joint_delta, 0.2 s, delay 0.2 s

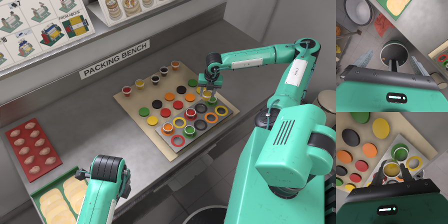R joints 59 105 -70 124 -90 77 -85, 349 -535 108, 0 0 -100, -96 -27 0, 48. L joints 101 40 -84 116 -76 98 -102, 482 134 261, 0 0 -100, 0 -100 0, 110. Torso joints 640. Base. Camera 261 348 1083, 19 -57 -80, -94 -35 3

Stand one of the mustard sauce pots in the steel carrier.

R487623426594487411475494 L499499499498498499499500 T501 B500500500
